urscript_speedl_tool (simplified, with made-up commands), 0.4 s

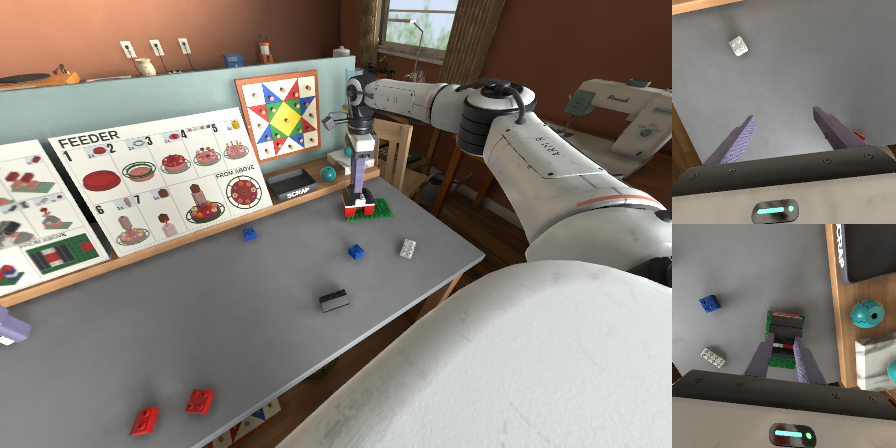R 62 404 602, 0 100 0, -15 0 99, 37. L -520 350 109, 0 100 0, 86 0 51, 106. Base. Head -37 44. Camera 514, 0 69 72, 100 0 0

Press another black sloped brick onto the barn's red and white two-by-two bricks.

right: speedl(in_tool([-0.002, -0.001, 0.053, 0.00, 0.00, 0.00]), a=5)
right: rq_move(181)
left: speedl(in_tool([0.000, 0.000, 0.000, 0.00, 0.00, 0.00]), a=5)
left: rq_move(44)
set_base([0.000, 0.000, 0.000])
set_head([0.00, 0.00])
